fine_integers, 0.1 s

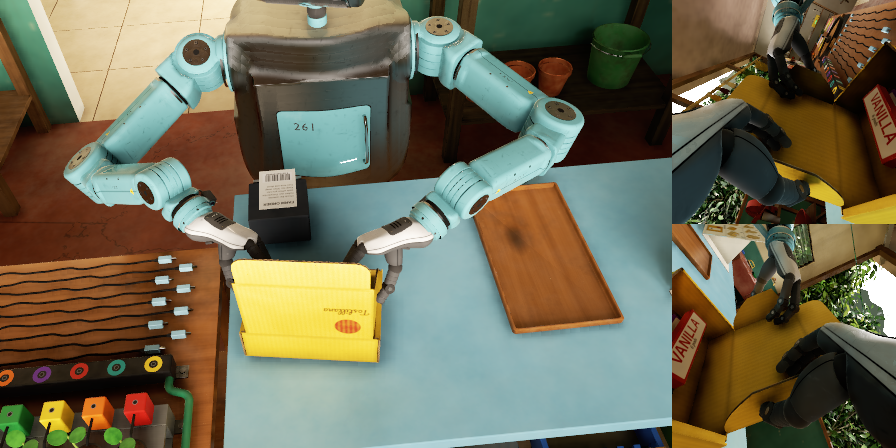R 601 -137 1022, 56 20 -81, 37 81 45, 44, tips 14 19 124, 21 74 125, 4 82 124. L 626 39 1021, 48 -34 -81, -14 88 -45, 48, tips 15 -17 124, 21 -76 125, 4 -84 125. Base. Camera 1199 -13 1796, -68 2 -73, 7 100 -4
60103,-13702,102162,6892,24898,4815,4360,1448,1928,12428,2054,7383,12482,420,8194,12441,62606,3936,102131,-3475,25967,-5790,4842,1463,-1651,12446,2053,-7578,12497,405,-8408,12473,0,0,0

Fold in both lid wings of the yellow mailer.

60054,-12840,102213,8098,24481,5101,5491,1543,981,12419,2109,8240,12584,419,8240,12574,62273,3130,102216,-4708,25729,-6044,3248,1560,-2254,12289,2068,-7533,12452,402,-8133,12492,3,5,0
